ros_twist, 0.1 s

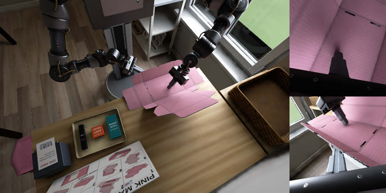R 349 19 42, 58 71 -40, 77 -63 0, 0. L 499 130 21, 10 -49 -87, -98 -19 0, 0. Base. Camera 796 -209 720, -38 22 -90, 42 91 4

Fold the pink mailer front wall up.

right_twist: {linear: {x: 0.091, y: 0.018, z: 0.064}, angular: {x: -0.37, y: 0.32, z: 0.04}}
right_gripper: {position: 0.000}
left_twist: {linear: {x: 0.000, y: 0.000, z: 0.000}, angular: {x: 0.00, y: 0.00, z: 0.00}}
left_gripper: {position: 0.000}
cmd_vel: {linear: {x: 0.000, y: 0.000}, angular: {z: 0.00}}
